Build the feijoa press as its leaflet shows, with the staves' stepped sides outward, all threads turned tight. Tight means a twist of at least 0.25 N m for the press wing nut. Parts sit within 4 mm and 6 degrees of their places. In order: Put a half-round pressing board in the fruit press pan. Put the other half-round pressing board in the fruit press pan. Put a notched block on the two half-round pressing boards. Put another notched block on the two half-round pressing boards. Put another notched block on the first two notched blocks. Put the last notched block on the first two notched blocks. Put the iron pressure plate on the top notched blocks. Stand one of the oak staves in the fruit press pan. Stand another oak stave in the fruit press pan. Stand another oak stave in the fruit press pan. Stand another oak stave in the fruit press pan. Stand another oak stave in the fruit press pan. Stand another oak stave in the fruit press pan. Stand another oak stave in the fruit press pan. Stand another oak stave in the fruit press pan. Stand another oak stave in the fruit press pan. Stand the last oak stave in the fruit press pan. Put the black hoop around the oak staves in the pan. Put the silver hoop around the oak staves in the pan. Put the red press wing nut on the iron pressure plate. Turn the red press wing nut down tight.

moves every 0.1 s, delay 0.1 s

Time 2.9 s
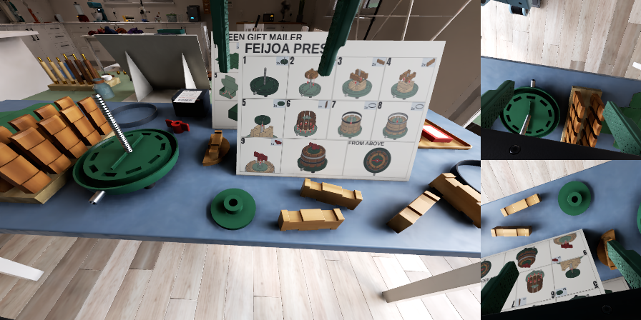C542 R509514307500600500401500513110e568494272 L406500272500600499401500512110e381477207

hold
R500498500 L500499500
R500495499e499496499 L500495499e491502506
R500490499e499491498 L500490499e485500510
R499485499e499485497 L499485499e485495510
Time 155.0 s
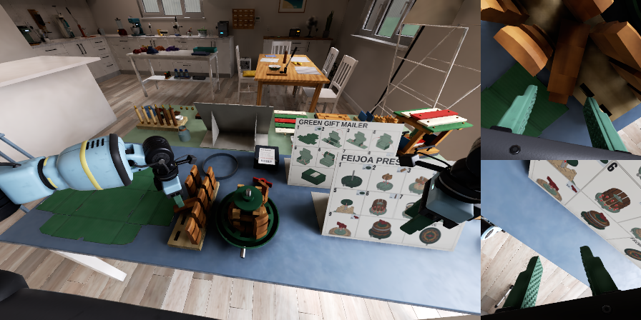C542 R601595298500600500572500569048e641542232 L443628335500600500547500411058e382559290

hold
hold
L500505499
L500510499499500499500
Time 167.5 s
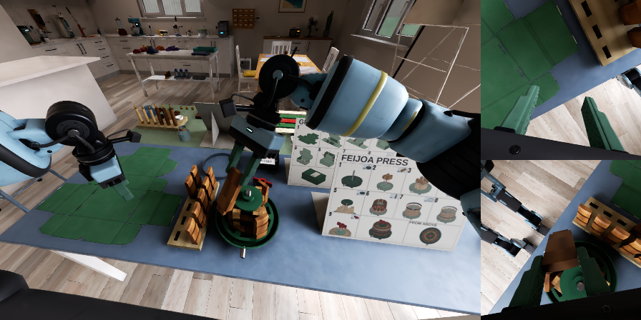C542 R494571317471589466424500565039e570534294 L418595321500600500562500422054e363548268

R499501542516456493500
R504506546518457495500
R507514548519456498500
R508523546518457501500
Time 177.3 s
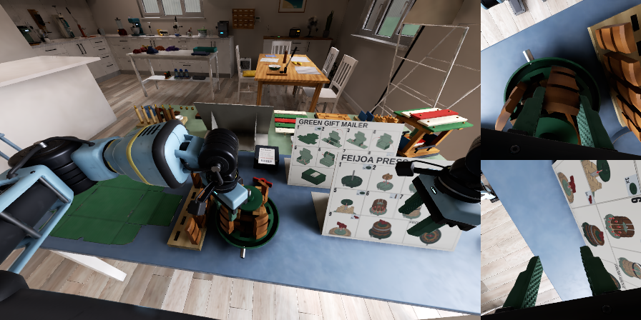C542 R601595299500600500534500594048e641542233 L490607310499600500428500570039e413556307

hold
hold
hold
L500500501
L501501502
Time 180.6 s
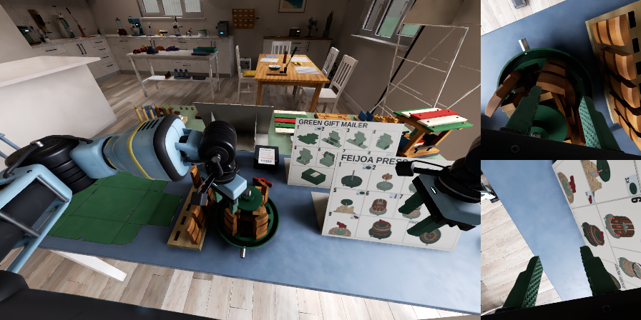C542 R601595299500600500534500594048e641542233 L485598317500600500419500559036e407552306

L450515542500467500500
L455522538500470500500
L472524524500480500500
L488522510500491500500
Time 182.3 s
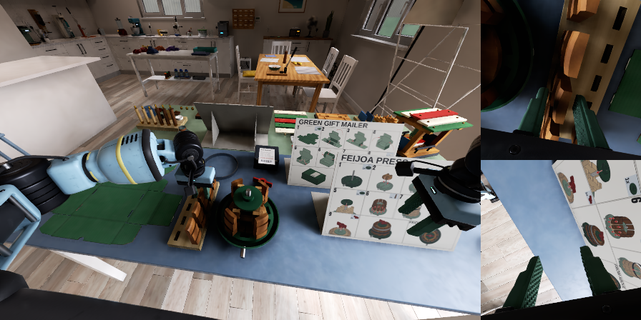C542 R601595299500600500534500594048e641542233 L465621335500600500401500513032e396562299

hold
L500500500500500500468
hold
hold
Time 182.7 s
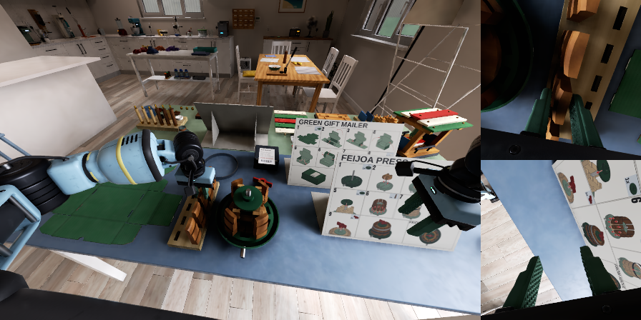C542 R601595299500600500534500594048e641542233 L465621335500600500401500513013e396562299

hold
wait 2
L500494500
L500488500
L500484500
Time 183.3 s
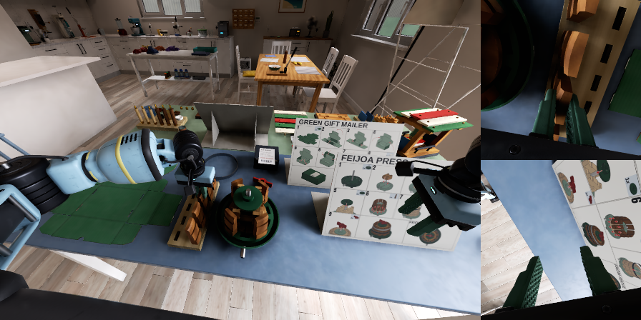C542 R601595299500600500534500594048e641542233 L465619335500600500401500513013e396561299

L501480499
L503469498500498500500
L507458496500495500500
L517452491500487500500
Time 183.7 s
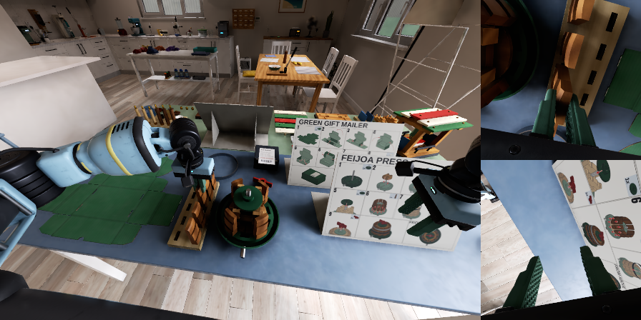C542 R601595299500600500534500594048e641542233 L467603334500600500400500507013e397555300

L527453486499478500500e519477512
Re500497500 L536457485499469500500
L541461488499463500500
L545462496500459500500e540470513
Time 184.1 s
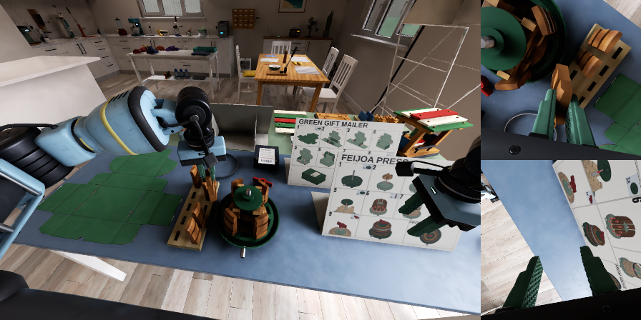C542 R601595299500600500534500594048e641541233 L483585328500600500408500460013e408546306

L545464504500456500500e542465510
L542462514500455500500
L539465523500456500500
L536474533500457500500
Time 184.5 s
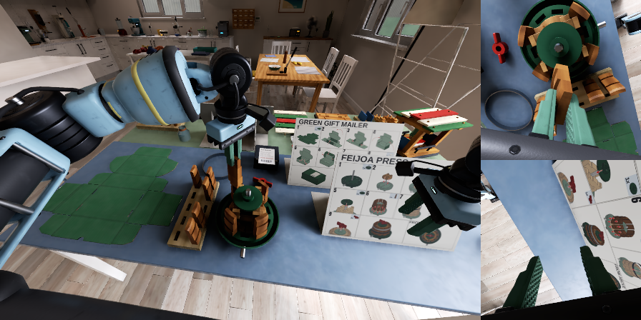C542 R601595299500600500534500594048e641541233 L501570336499600499452499412013e427532309

L532488537500460499500
L520516529500472499500
L510543518501485500500
L502558509
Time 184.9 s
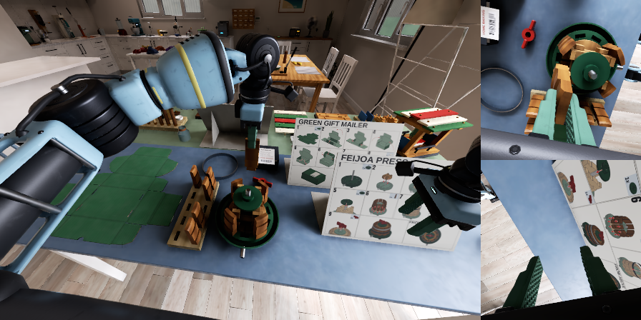C542 R601595299500600500534500594048e641541233 L508576346500600499485499401013e441534310

L500560503
L499558500
L500554500
L500541500
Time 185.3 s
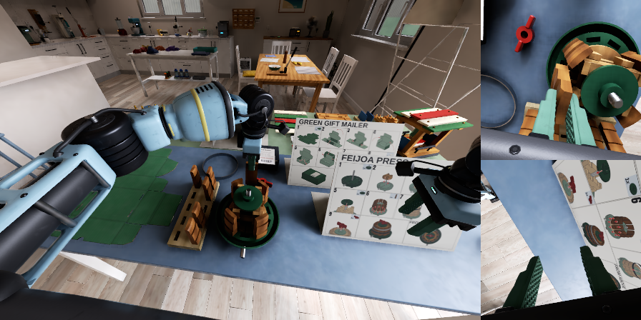C542 R601595298500600500534500594048e641541233 L508603346500600500485500401013e440547310

L500526500
L499512500
L500504500
hold
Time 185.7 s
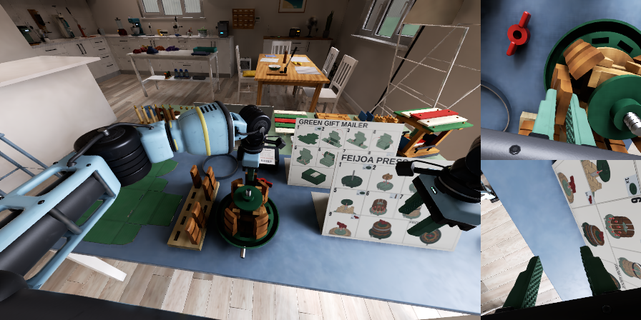C542 R601595299500600500534500594048e641541233 L508608346500600500485500401013e440550310

hold
L499500500500499500500
L498501499
L498502498
L498503498
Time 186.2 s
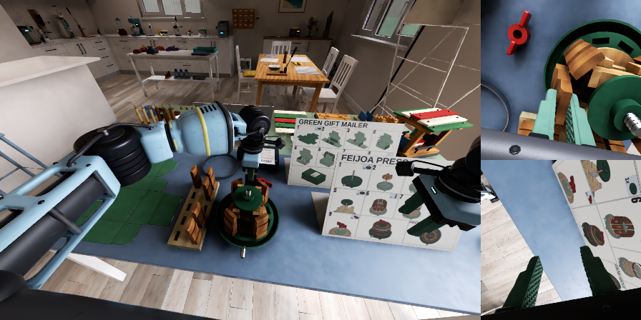C542 R601595299500600500534500594048e641541233 L508609346500600500486500401013e439551310

L499504499
L500505500
L500506500
L500506500
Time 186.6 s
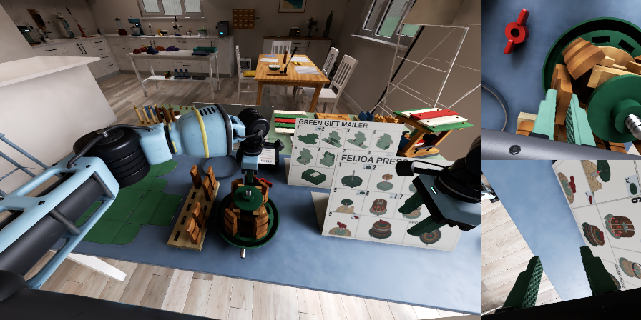C542 R601595298500600500534500594048e641541233 L507610346500600500486500401013e439552310

L500505500
L500505500
L500506500
L500505500
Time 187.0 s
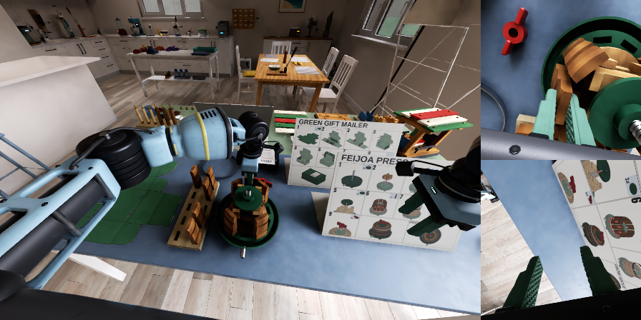C542 R601595299500600500534500594048e641541233 L507613346500600500486500401013e439553310

L500504500
hold
L500501500
hold
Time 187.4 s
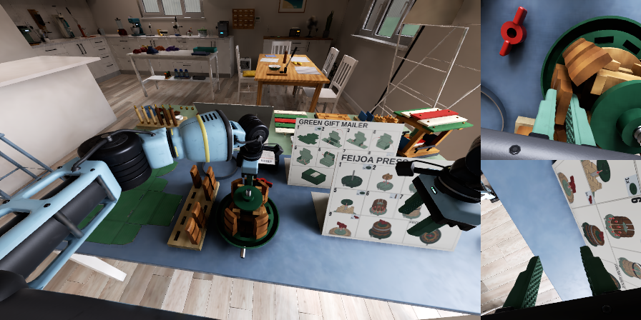C542 R601595299500600500534500594048e641541233 L507614346500600500486500401013e439554310

hold
L500501500500500500510
L500501500500500500508
hold
hold
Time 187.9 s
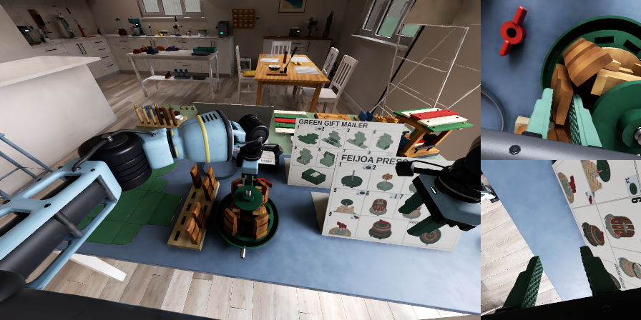C542 R601595299500600500534500594048e641541233 L507614346500600500486500401021e439554310

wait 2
L500489500
L498477499500498500500
L488464494500489500500
L476460487500477500511
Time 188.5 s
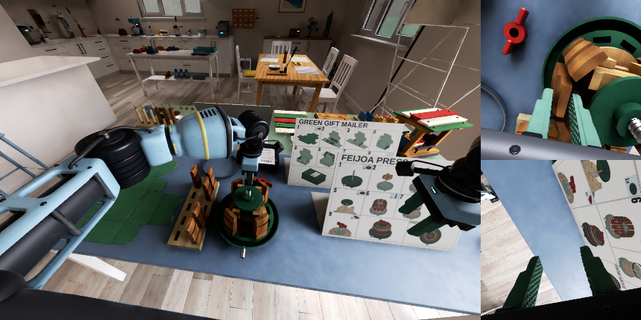C542 R601595298500600500534500594048e641541232 L507608345500600500489500401021e436549310

L464476481500464500500
L456499476499455500500
L451513473499450500500e445505490
L449516472499447500500
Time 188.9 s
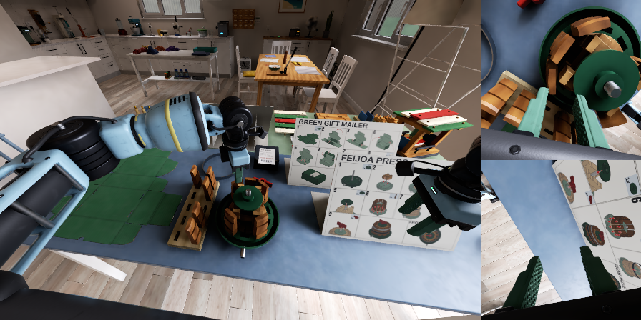C542 R601595298500600500534500594048e641541233 L491601337500600501543500410032e416548308

L448517471499446500500
L448517471499447500500
L456514475499455500500
L469511482499468500500
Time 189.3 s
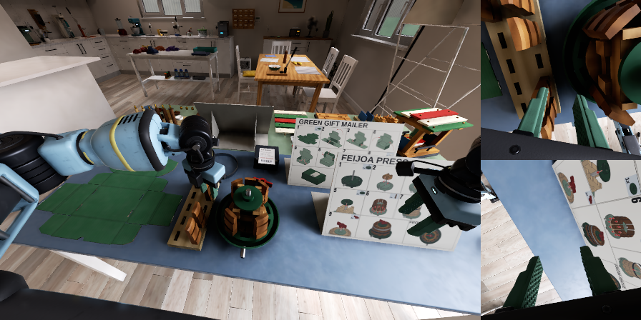C542 R601595299500600500534500594048e641541233 L469607325500600501594500465032e394551299

L483507490499482500500
hold
hold
L500501500500500501500
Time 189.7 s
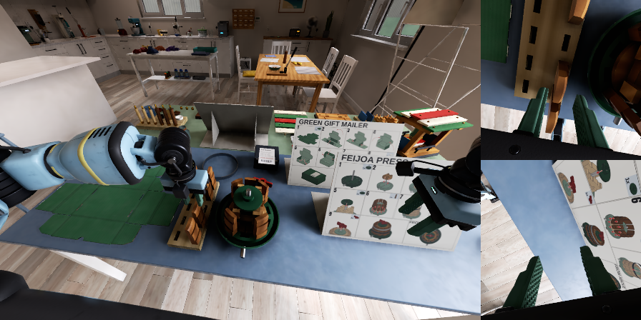C542 R601595298500600500534500594048e641541233 L463610321501600500599499487032e389552297

L500505500
L500510499
L500519499
L500524499e500508499
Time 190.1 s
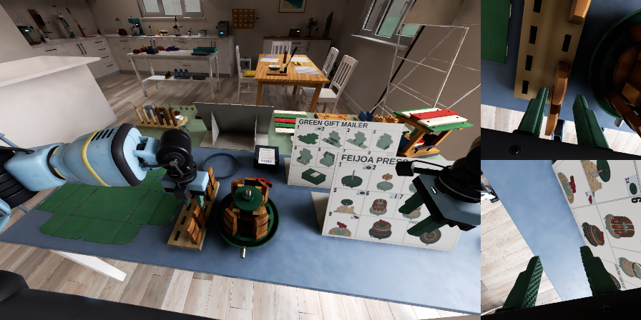C542 R601595299500600500534500594048e641541233 L463614321500600500599500487032e390555297

L500521500e501506500
L500514500
L500508500
hold
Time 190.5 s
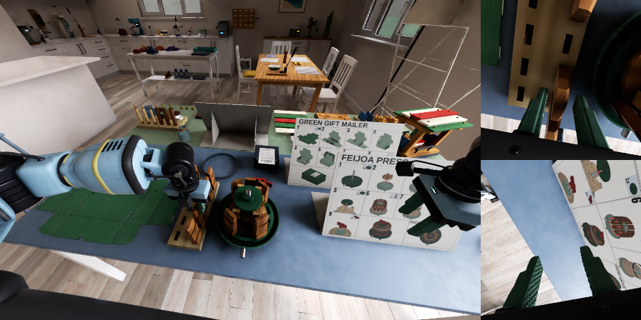C542 R601595298500600500534500594048e641541232 L463621321500600500599500487032e390557296

hold
hold
L500500500500500500468
hold
hold
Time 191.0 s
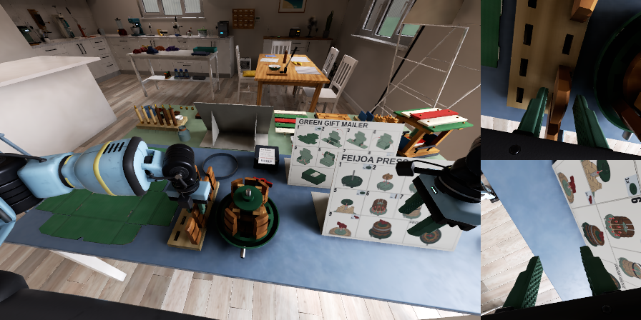C542 R601595298500600500534500594048e641541232 L463621321500600500599500487015e390557296

hold
hold
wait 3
L500494500
L500488500
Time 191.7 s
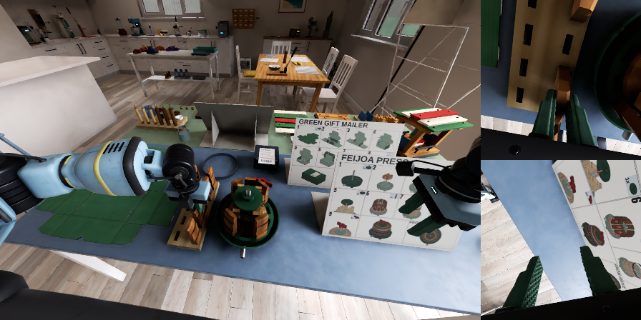C542 R601595298500600500534500594048e641541232 L463619321500600500599500487013e390556296

L500483500
L500479500
L500466500
L500453500
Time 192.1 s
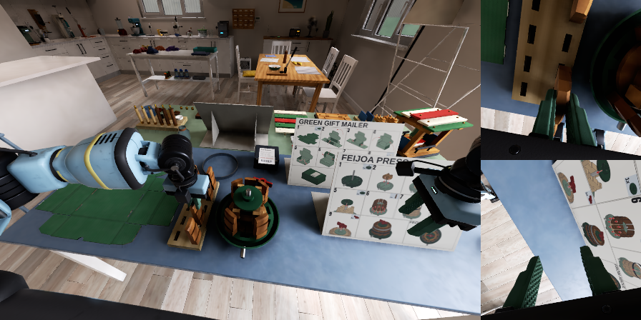C542 R601595298500600500534500594048e641541232 L463610321500600500599500487013e390552297

L501444496500503500500
L503443490499507500500e501471501
L509450477499517500500
L516462463500528500500
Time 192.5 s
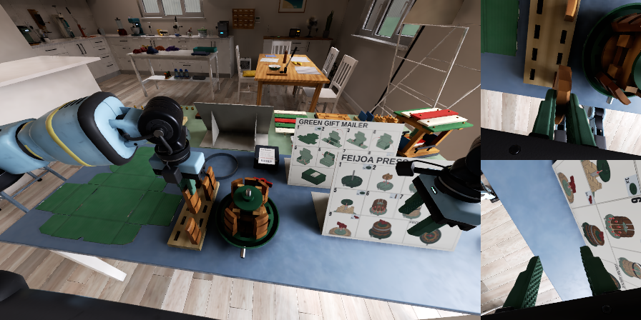C542 R601595299500600500534500594048e641541233 L466585314500600500595500470013e390541297

L524483456500540500500
L531500457500548501500
L539514466499551501500e538507520
L545522478499551500500e544510520
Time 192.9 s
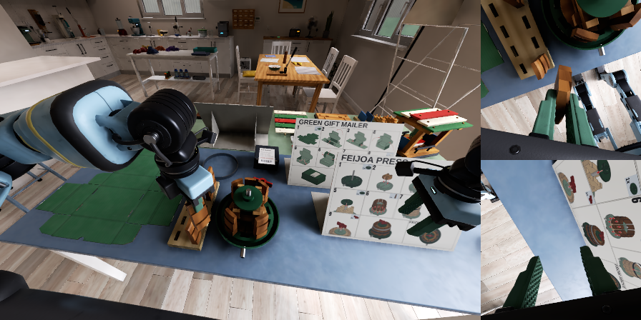C542 R601595299500600500534500594048e641541233 L478585299499600500561501420013e402540303

L549527493499550499500
L549529506500547499500
L541535516500537499500
L531539522501526499500
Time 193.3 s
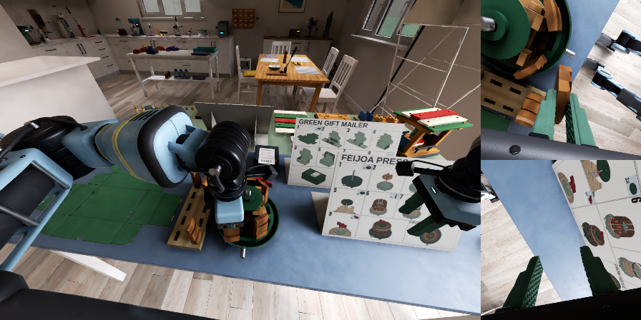C542 R601595298500600500534500594048e641541233 L499600301499600499494499400013e421548309

L517534520501514499500
L506523514
L501511508
hold
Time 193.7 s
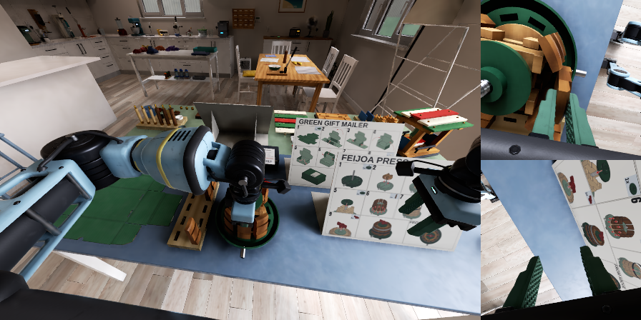C542 R601595298500600500534500594048e641541232 L502608305500600500485500401013e425553309

hold
hold
L500501501
L500502502
L500504502
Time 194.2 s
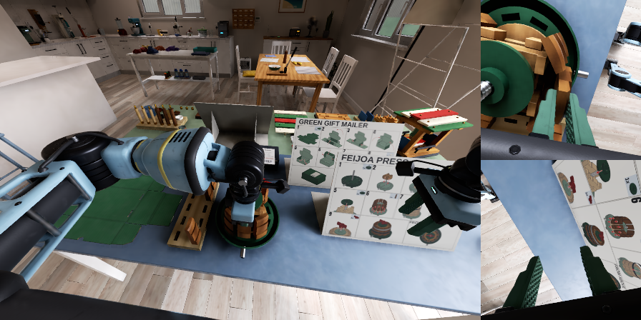C542 R601595298500600500534500594048e641541233 L502609306500600500486500401013e425554309

L500505501
L500505500
L500505500
L499505500
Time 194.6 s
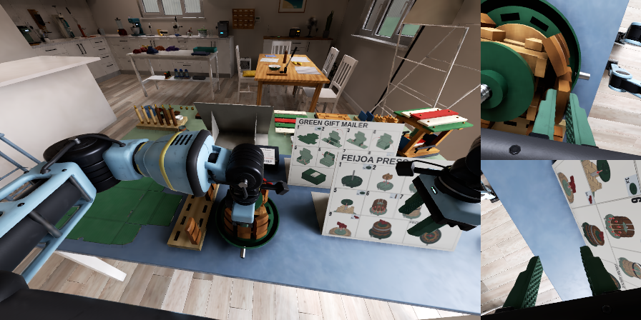C542 R601595298500600500534500594048e641541233 L502611306500600500486500401013e424555309

L499506500
L499506500
L500506500
L500505500
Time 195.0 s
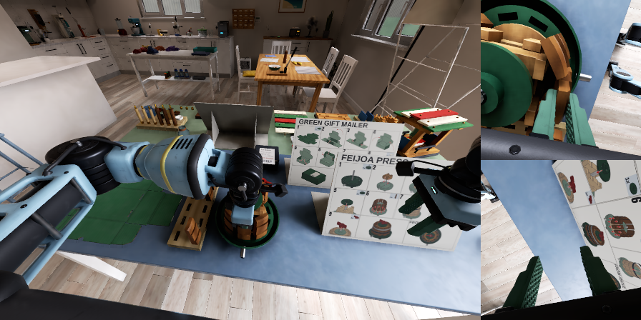C542 R601595298500600500534500594048e641541233 L502613306501600500486500401013e424556309

L499505500
L499503500
hold
L500500500
hold
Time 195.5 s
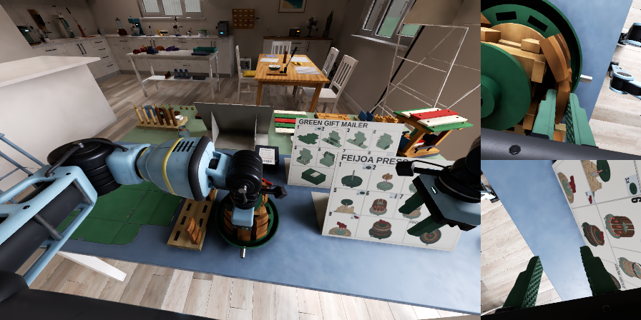C542 R601595298500600500534500594048e641541233 L502614306501600500486500401013e424557309

hold
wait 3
L499500500500500500510
L499500500500500500508
hold
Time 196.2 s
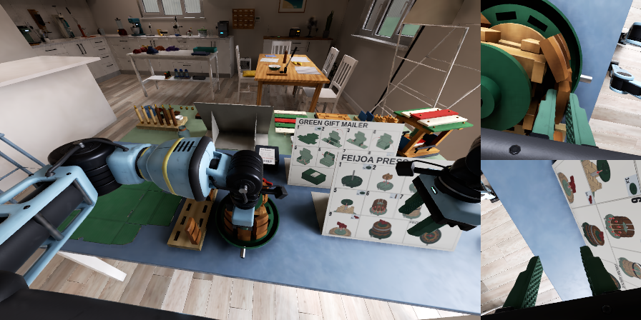C542 R601595298500600500534500594048e641541233 L502614306500600500486500401021e424557309

hold
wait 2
L500490500
L498480500500498500500
L487472501500486500500
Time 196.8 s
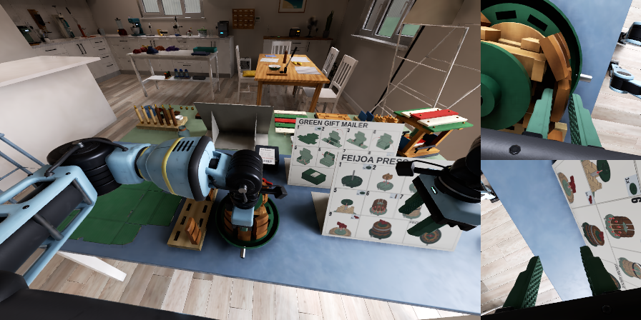C542 R601595298500600500534500594048e641541232 L502610306500600500487500401021e424555309

L474472500499471500500
L461486501500458500500
L454503501500450501511
L452510501499446501500
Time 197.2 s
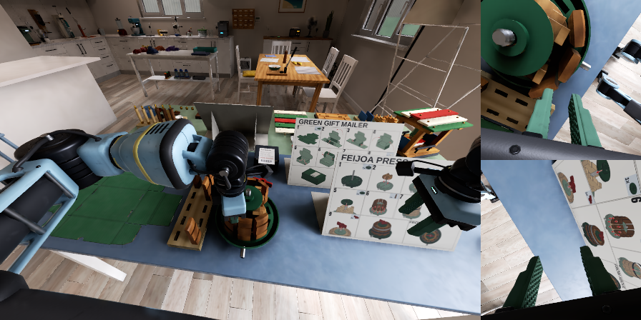C542 R601595298500600500534500594048e641541233 L487604307500600500542500409029e409553306

L452510501499446500500e453504480
L453510501500447500500e454503477
L456510500500451500500e459504476
L467508500500463500500e472502481
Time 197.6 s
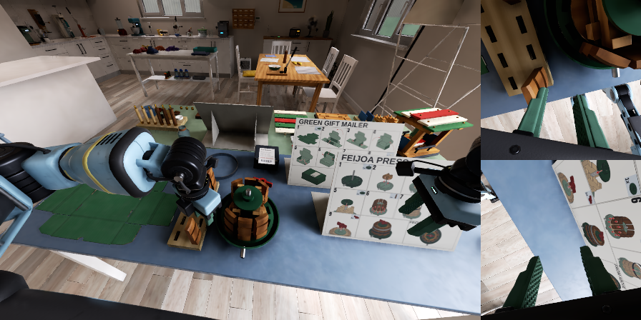C542 R601595299500600500534500594048e641541233 L469608307500600500590500457032e390555297

L479505500499476501500
L491502500499488501500
L497501500500496500500
hold
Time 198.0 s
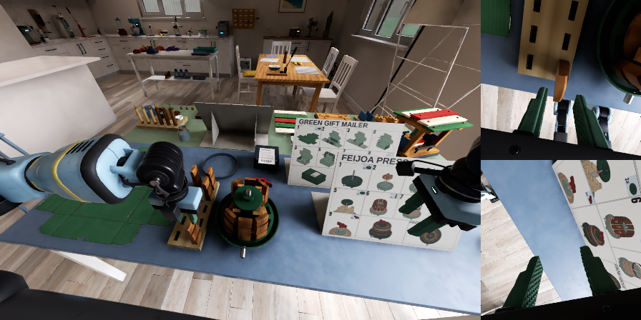C542 R601595298500600500534500594048e641541232 L461609307500600500599500487032e385555293

hold
L501505500
L501511501
L500519500
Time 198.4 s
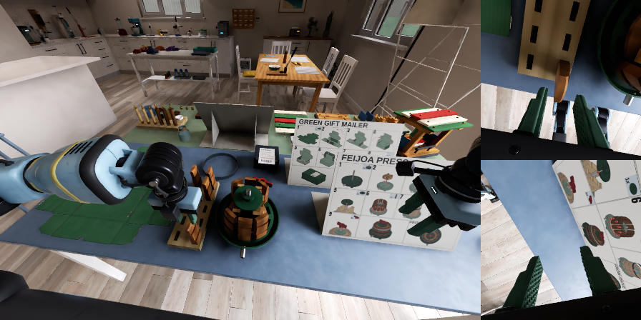C542 R601595298500600500534500594048e641541233 L461612307500600500599500487032e385556293

L500524500
L500521500
L500514500
L500507500
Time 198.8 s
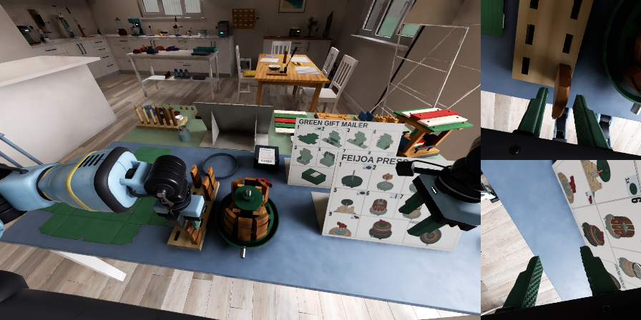C542 R601595298500600500534500594048e641541232 L461620307500600500599500487032e385560292

L500503500
hold
hold
L500500500500500500468
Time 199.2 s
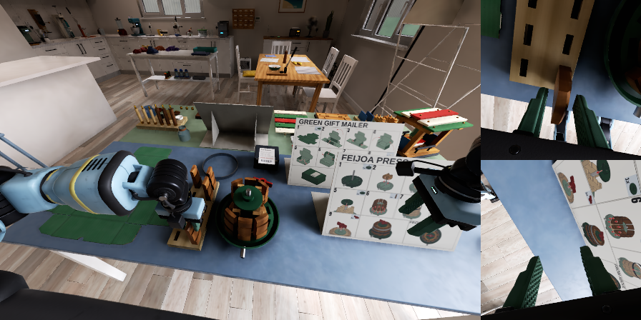C542 R601595298500600500534500594048e641541233 L461621307500600500599500487032e385561292

hold
hold
hold
hold
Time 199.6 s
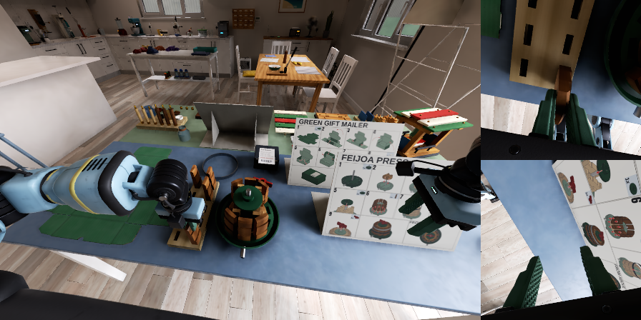C542 R601595298500600500534500594048e641541232 L461621307500600500599500487013e385561292

hold
L500494500
L500487500
L500481500
L501476500
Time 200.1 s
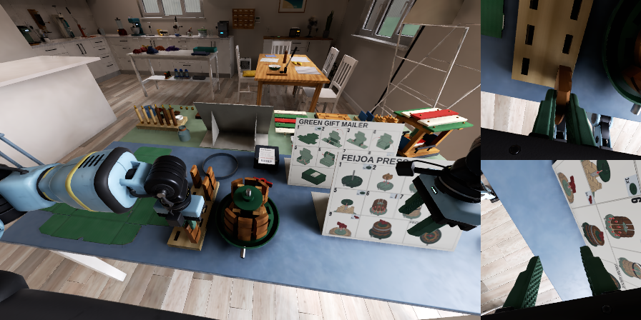C542 R601595298500600500534500594048e641541232 L461616307500600500599500487013e385559292

L503463500
L507450500500501500500e506474508
L516444501500503500500
L526445502499504501500
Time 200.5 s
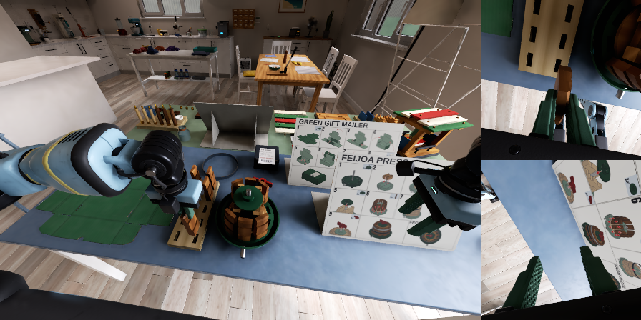C542 R601595299500600500534500594048e641541233 L466594307500600500599500485013e388549296

L538451504499505501500
L547459505500506500500
L554468505500508500500e552472520
L558473505500508500500e554466515
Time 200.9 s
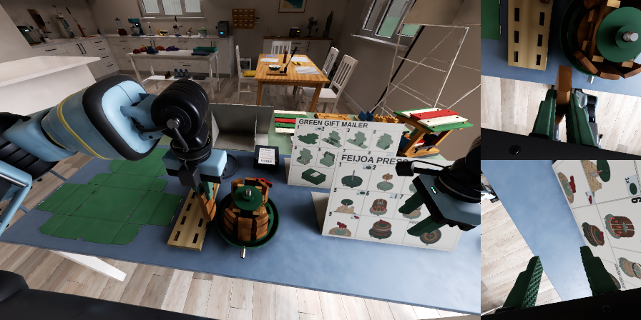C542 R601595299500600500534500594048e641541233 L487577310499600499597501475013e408539306

L559476505500508499500
L560478505500508499500
L561480507501509499500
L560488507501509499500
